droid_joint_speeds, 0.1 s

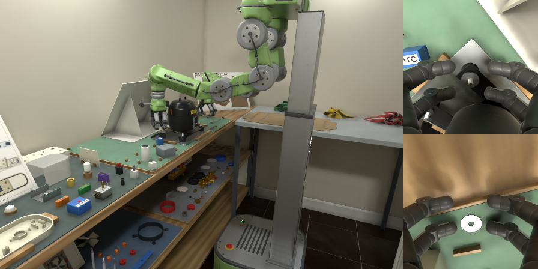R joints 15 -10 52 62 133 131 -47, 485 -302 830, 0 1 -100, -97 26 0, 37, tips 18 -27 131, 18 26 131, -18 26 130, -18 -26 131. L joints 6 -18 76 47 133 132 -99, 495 239 881, 1 -2 -100, 71 -71 2, 35, tips 18 26 131, 18 -25 131, -18 -26 131, -18 25 130. Torso joints 722. Base. Camera -214 1314 1248, 39 -87 -29, -91 -42 2

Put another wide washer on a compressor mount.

[0.00, 0.01, 0.00, -0.01, 0.00, 0.00, 0.00, 0.75, 0.000, 0.049, 0.000, 0.000, -0.024, -0.001, 0.000, -0.031, 0.001, 0.000, 0.029, 0.001, 0.00, 0.01, 0.00, -0.01, 0.00, 0.00, 0.00, 0.72, 0.000, 0.000, 0.000, 0.000, 0.000, 0.000, 0.000, 0.000, 0.000, 0.000, 0.000, 0.000, -0.001, 0.000, 0.000, 0.00]
